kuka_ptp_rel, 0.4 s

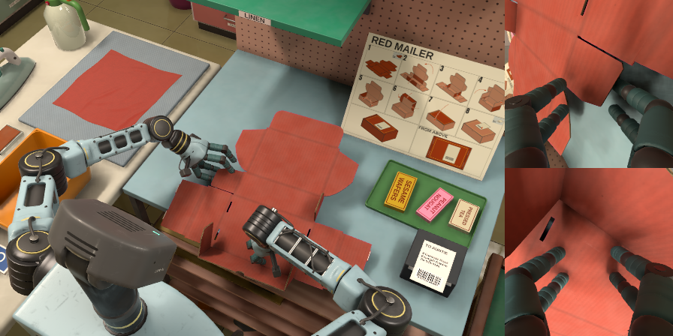R joints 67 30 -87 109 53 -85 -51, 448 -53 841, 27 2 -96, -62 77 -16, 52, tips 19 -35 131, 19 33 132, -19 34 131, -19 -34 131. L joints 68 49 -83 73 122 -48 -64, 597 180 866, 27 -67 -69, -26 63 -73, 51, tips 18 34 131, 19 -34 131, -19 -34 131, -19 34 131. Torso joints 678. Base. Camera -118 -341 2011, 52 31 -79, 48 -88 -3

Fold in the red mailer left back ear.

R: PTP_REL {A1 0.48, A2 -4.27, A3 2.94, A4 -11.50, A5 12.32, A6 -3.37, A7 -8.66}
R: GRIP(52.3)
R: SET_thumb({thumb_x -0.1, thumb_y 0.8, thumb_z 1.0})
L: PTP_REL {A1 9.98, A2 -8.79, A3 -7.18, A4 0.35, A5 -9.34, A6 -1.61, A7 17.68}
L: GRIP(51.8)
